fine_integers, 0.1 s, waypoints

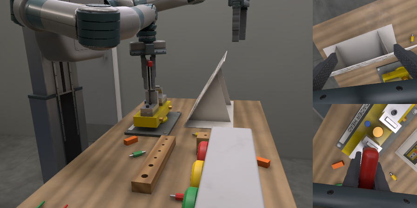R 427 -32 178, 0 0 -100, 76 64 0, 17. L 706 219 339, 0 0 -100, 0 -100 0, 128. Base. Camera 915 -899 387, -45 85 -27, 89 46 -4
42673,-3152,17799,-13244,-28479,-33,1716,70634,21877,33867,-31414,-15,37,12800,0,0,0

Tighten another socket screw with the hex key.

42664,-3150,18516,-11860,-29071,-18,0,70648,21910,33831,-31406,-22,23,12800,-32,9,2
